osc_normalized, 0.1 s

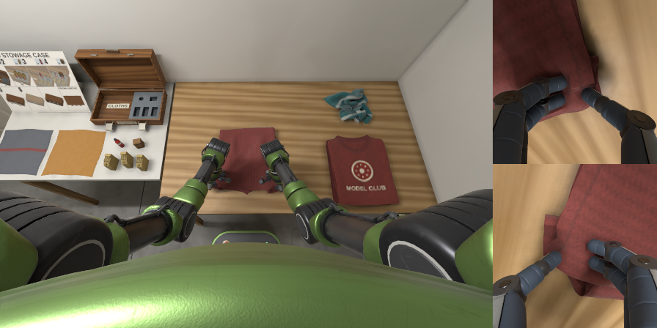R 400 -131 24, 2 1 -100, 87 49 2, 31, tips 0 -25 145, 12 23 147, -12 23 147. L 408 138 24, 2 -1 -100, -86 51 -2, 17, tips 0 16 143, 12 -18 145, -12 -18 145. Base. Head 0 68. Camera 91 0 1021, 37 0 -93, 0 -100 0

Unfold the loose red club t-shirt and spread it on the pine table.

[0.000, 0.000, 0.000, 0.000, 0.000, 0.000, 0.51, 0.000, 0.000, 0.000, 0.000, 0.000, 0.000, 0.000, 0.000, 0.000, 0.000, 0.000, 0.000, 0.000, 0.000, 0.000, 0.69, 0.000, 0.014, 0.007, 0.000, 0.000, 0.000, 0.000, 0.000, 0.000, 0.000, 0.000, 0.000, 0.000, 0.000]
